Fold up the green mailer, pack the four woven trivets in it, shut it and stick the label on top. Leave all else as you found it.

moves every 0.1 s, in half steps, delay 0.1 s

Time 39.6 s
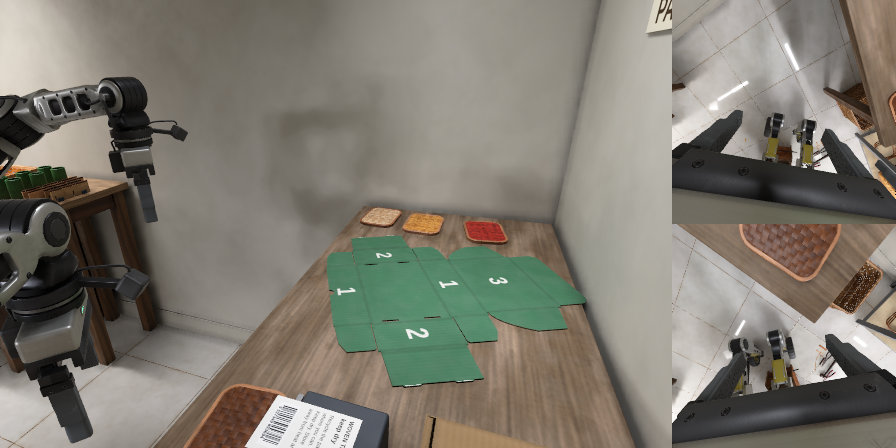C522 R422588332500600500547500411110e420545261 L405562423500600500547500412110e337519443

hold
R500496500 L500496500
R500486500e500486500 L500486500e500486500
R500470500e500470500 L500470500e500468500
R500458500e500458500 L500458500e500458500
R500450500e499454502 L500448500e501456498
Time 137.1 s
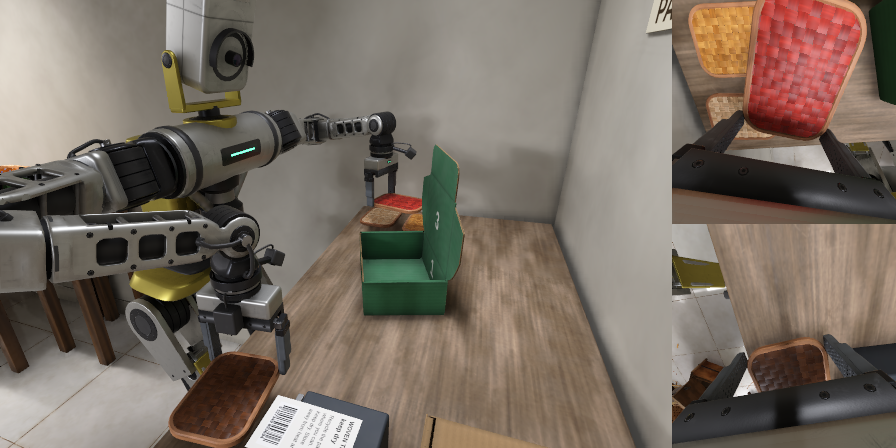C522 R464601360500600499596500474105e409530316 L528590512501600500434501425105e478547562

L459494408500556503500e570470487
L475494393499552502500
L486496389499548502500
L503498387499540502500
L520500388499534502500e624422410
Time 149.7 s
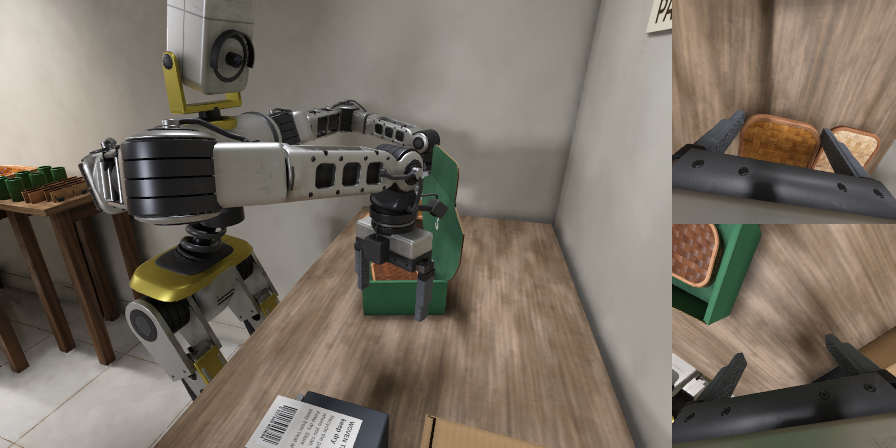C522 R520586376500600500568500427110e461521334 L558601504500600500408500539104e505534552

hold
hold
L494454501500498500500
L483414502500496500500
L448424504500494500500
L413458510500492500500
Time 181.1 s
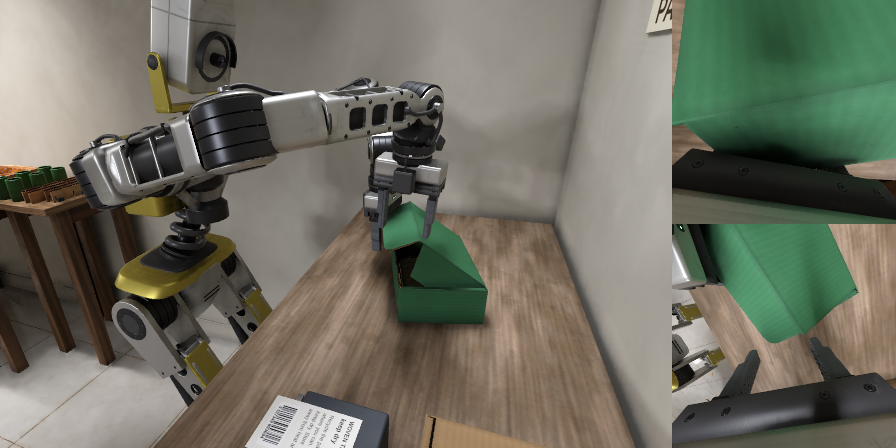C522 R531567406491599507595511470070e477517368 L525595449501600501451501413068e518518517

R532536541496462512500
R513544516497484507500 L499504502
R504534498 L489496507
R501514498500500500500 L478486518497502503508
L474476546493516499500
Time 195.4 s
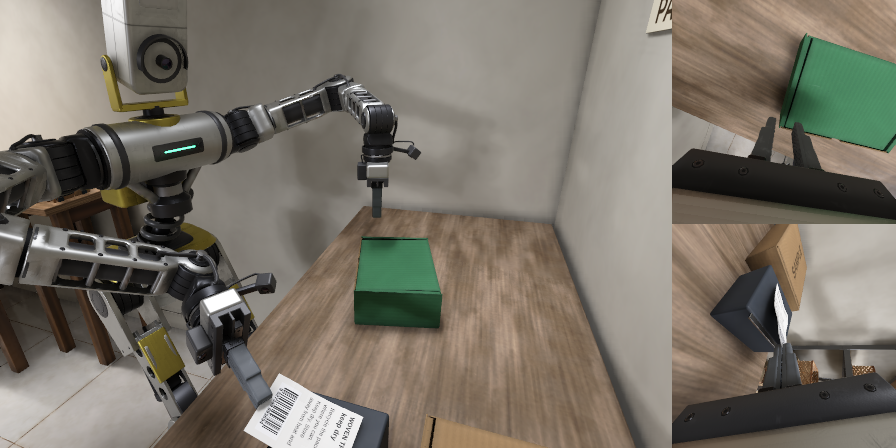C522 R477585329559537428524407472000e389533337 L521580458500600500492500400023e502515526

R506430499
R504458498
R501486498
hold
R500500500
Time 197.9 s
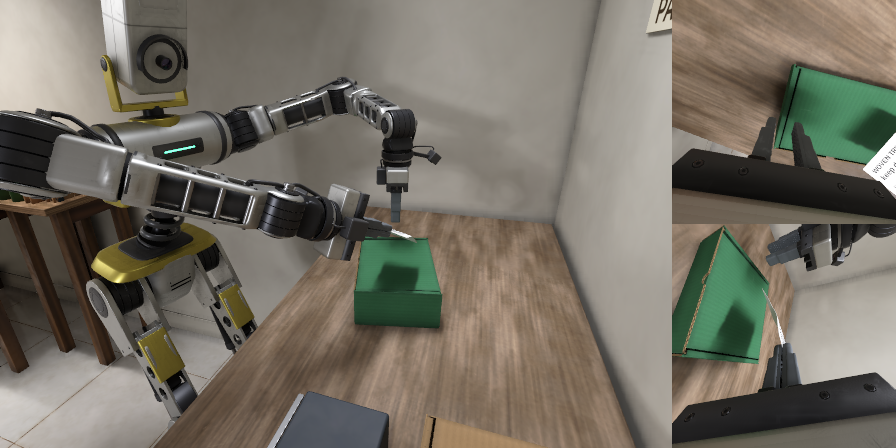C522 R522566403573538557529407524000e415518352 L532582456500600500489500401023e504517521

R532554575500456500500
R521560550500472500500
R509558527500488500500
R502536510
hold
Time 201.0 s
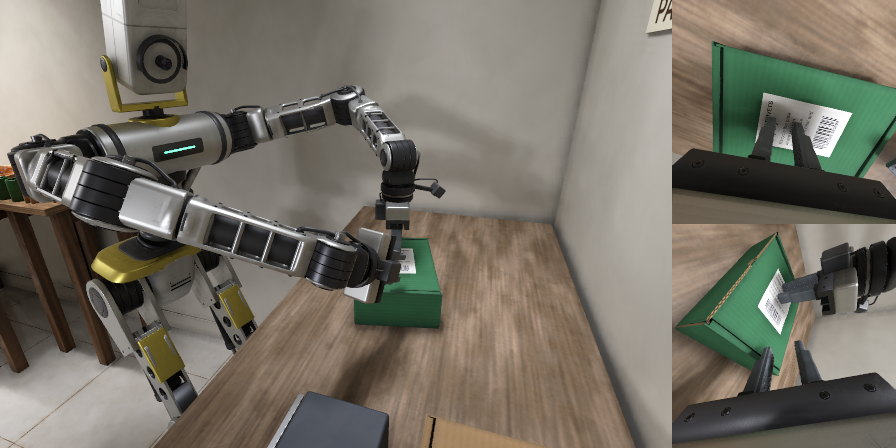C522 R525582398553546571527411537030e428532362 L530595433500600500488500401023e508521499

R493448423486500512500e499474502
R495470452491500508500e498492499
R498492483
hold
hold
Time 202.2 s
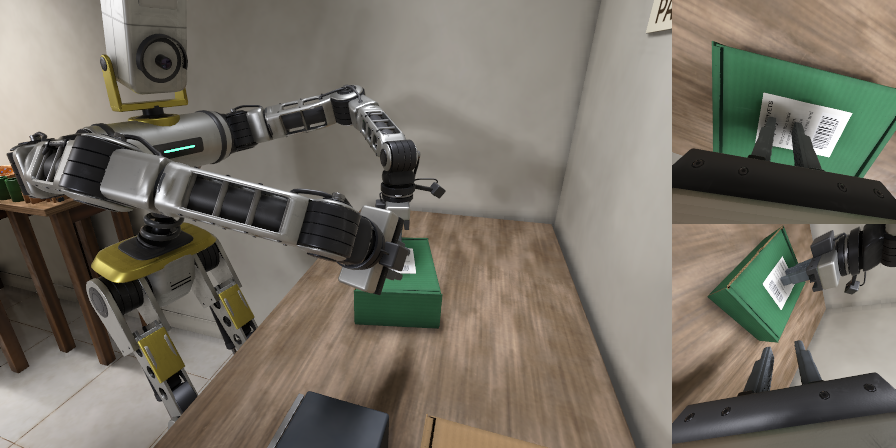C522 R524572383549557566534418546030e428526362 L530595433500600500488500401023e508521499

L501484486
L498466468
L493466445
L491484434
L493510445
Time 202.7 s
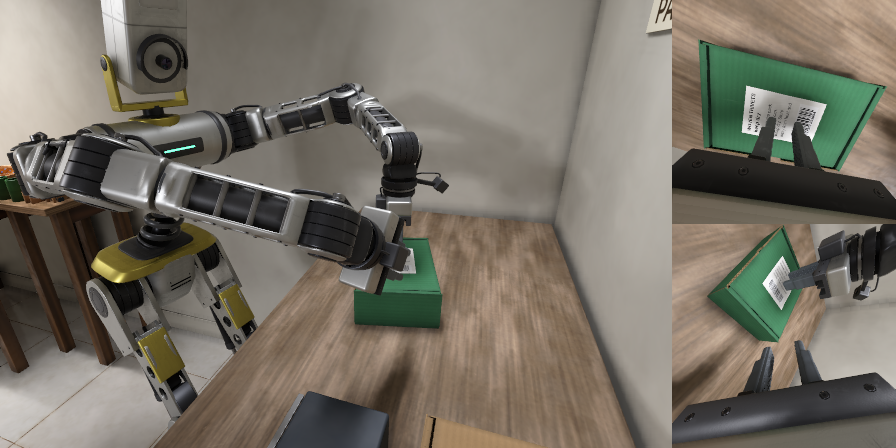C522 R524572382549557566534418546030e428526362 L529589425500600500488500401023e507520494

L496528466e495510465
L498530486
L500524497
L500514500
hold
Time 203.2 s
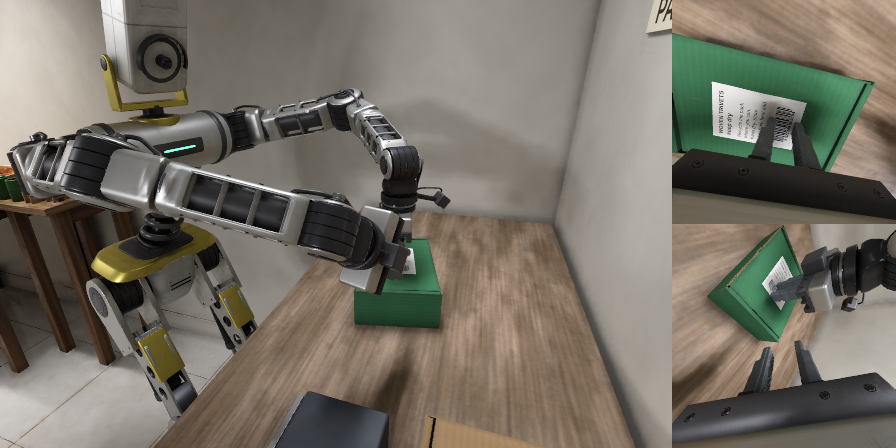C522 R524572383549557566534418546030e428526362 L528595418500600500488500401023e506522485

hold
L501466518500500500536
L499430540
L496430572
L492456596e500470600
L493470607e493478607
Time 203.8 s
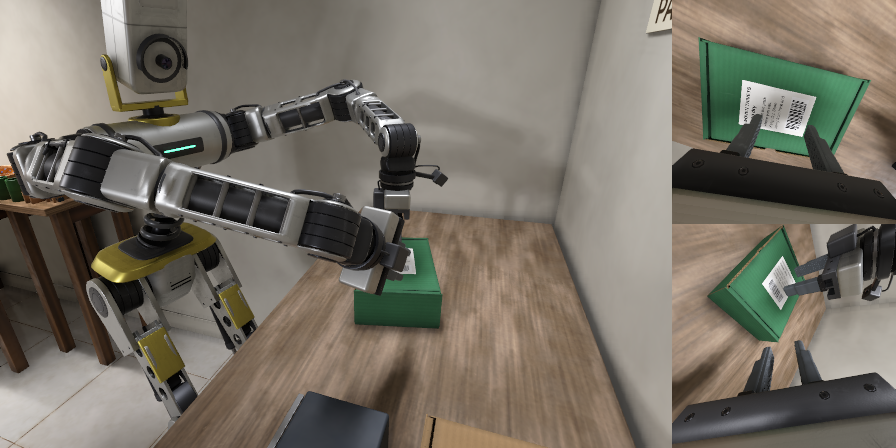C522 R524572382549557566534418546030e428526362 L528584427501600500488500401059e507517495

L491470608e486486610
L491470608e481494607
L492472609
L492472609
L491472603
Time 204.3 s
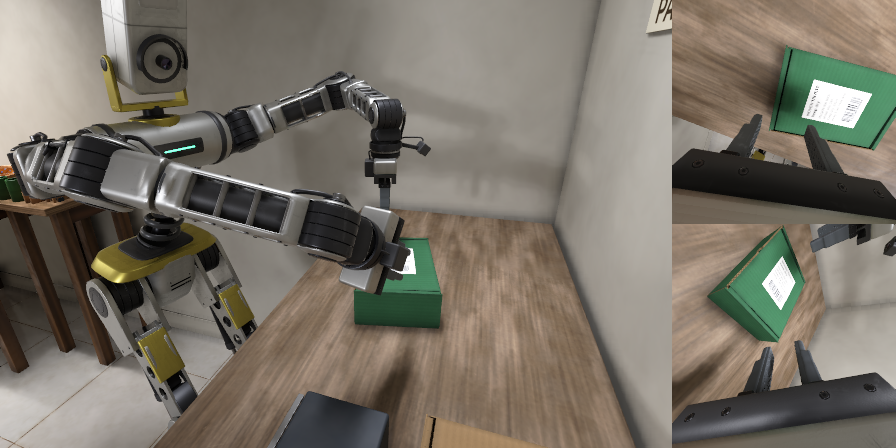C522 R524572382549557566534418546030e428527362 L525576455501600499488499401059e502514524

L494484565
L498494522
L502500501
hold
hold
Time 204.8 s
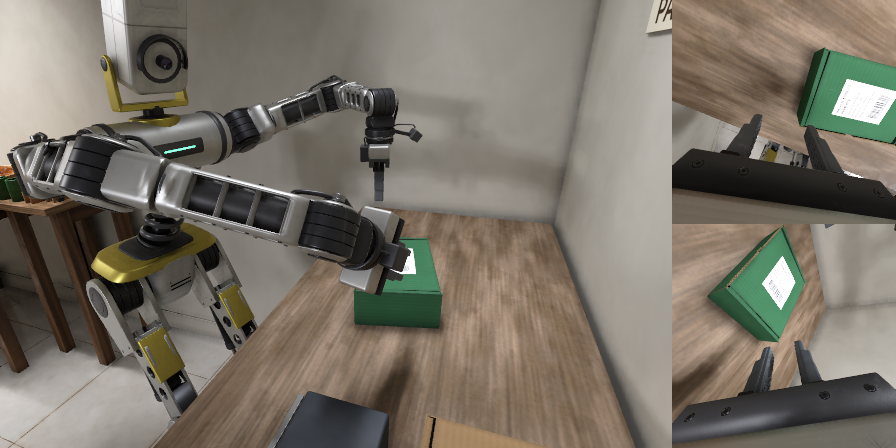C522 R524572382549557566534418545030e428527362 L524572469500600500488500401059e498517537

L500500500
hold
hold
hold
hold
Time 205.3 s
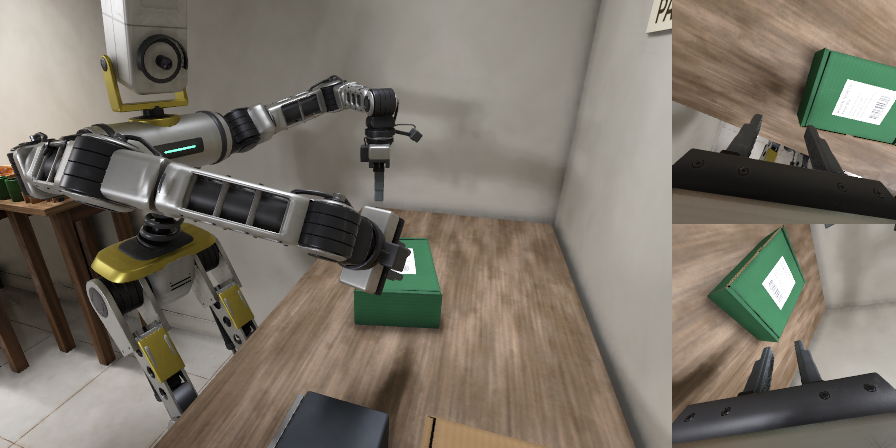C522 R524572382549557566534418546030e428527362 L524572469500600500488500401059e498517537

hold
hold
hold
hold
hold
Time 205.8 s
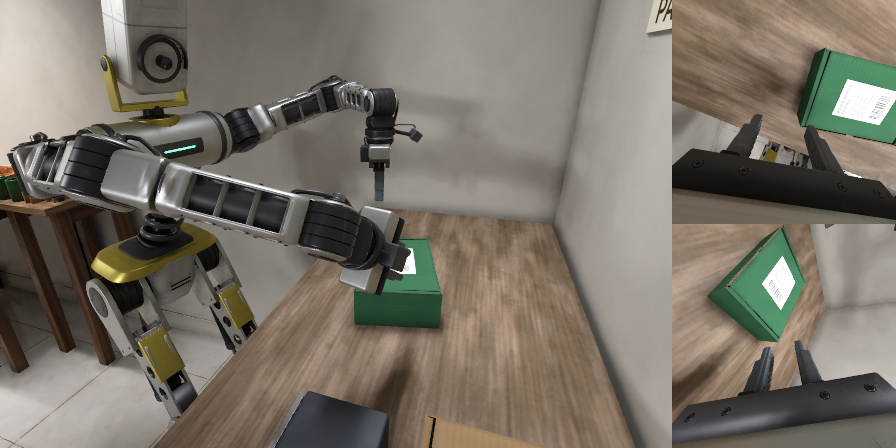C522 R524572382549557566534418546030e428527362 L524572469500600500488500401059e498517537

done
